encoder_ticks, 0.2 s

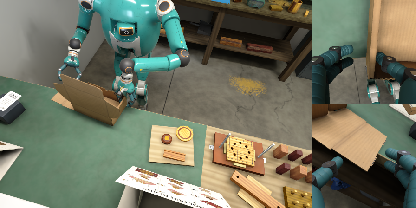R joints -3 25 -2 137 9 -50 80, 437 -273 31, 88 9 -46, 30 -87 40, 70, tips 0 -44 145, 12 43 147, -12 43 147. L joints 80 45 -54 94 67 -91 139, 548 114 69, 18 -5 -98, -20 -98 1, 36, tips 0 27 145, 12 -25 147, -12 -26 146. Torso joints 444. Base. Camera 1192 344 962, -60 -6 -80, -18 98 7
2008,2333,2031,3602,2154,1477,2958,70,0,-44,145,12,43,147,-12,43,147,2961,2560,1430,3123,2814,1013,3634,36,0,27,145,12,-25,147,-12,-26,146,444,0,0,2048

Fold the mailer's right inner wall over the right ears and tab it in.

2008,2333,2030,3601,2154,1477,2957,70,0,-44,146,12,42,147,-12,42,147,2985,2569,1449,3157,2822,1003,3604,36,0,28,145,12,-25,147,-12,-25,146,444,0,0,2048
